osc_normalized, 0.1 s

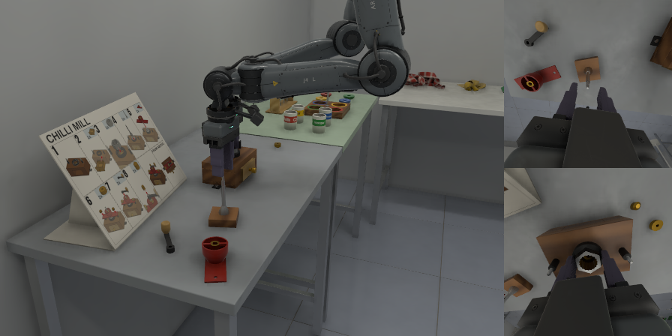R 417 12 94, 0 0 -100, 4 -100 0, 50. L 299 279 147, 0 0 -100, 0 -100 0, 40. Base. Camera -202 1199 581, 38 -84 -38, -91 -42 0

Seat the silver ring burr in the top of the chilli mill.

[0.000, 0.000, 0.000, 0.000, 0.000, 0.000, -0.18, 0.000, 0.000, 0.000, 0.000, 0.000, 0.000, 0.16, 0.000, 0.000, 0.000]
